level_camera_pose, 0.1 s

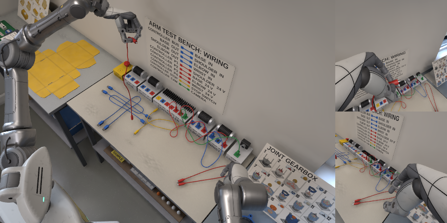R 204 935 399, -32 94 13, 37 0 93, 12, tips 15 31 134, 17 71 135, 7 47 80, -11 43 71. L -130 637 830, 30 87 -40, -81 0 -59, 0, tips 18 -41 122, 19 -62 123, 7 -49 68, -11 -46 60. Base. Camera 2058, 0 79 61, 100 0 0
R551734350468594513537500593012t500500500i500500500m500500500r500500500 L468659458530587460419500441000t500500500i500500500m500500500r500500500 B500500500

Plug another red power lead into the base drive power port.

Rr500499500 Lt504469483i507530478m500501501r500501501
